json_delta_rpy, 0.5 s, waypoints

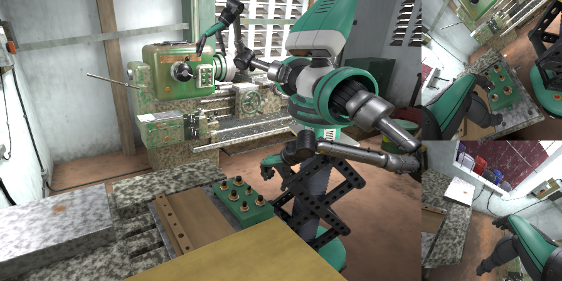R 455 -202 586, 0 0 -100, 100 0 0, 96, tips 15 -12 123, 21 106 124, 4 106 125, -13 107 122, -28 104 102. L 288 283 203, 0 -1 -100, -42 91 -1, 60, tips 15 -9 124, 24 -84 125, 7 -84 125, -10 -40 65, -21 -39 58. Base. Camera 581 959 683, -9 -90 -42, -99 10 -1

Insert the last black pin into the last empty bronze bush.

{"right": {"position": {"x": 0.2, "y": 0.0, "z": -0.1}}, "left": {"position": {"x": -7.9, "y": 34.7, "z": 4.5}, "rotation": {"roll": 0.2, "pitch": 0.4, "yaw": -0.1}, "thumb": {"thumb_x": 0.1, "thumb_y": 0.2, "thumb_z": 0.0}, "index": {"index_x": 0.0, "index_y": -0.2, "index_z": 0.0}, "middle": {"middle_x": 0.0, "middle_y": -0.2, "middle_z": 0.0}, "ring": {"ring_x": 0.0, "ring_y": 0.0, "ring_z": 0.6}, "little": {"little_x": 0.4, "little_y": 0.0, "little_z": 0.6}}, "base": {"forward": 0.1, "left": 0.0, "turn_left": 0.0}}
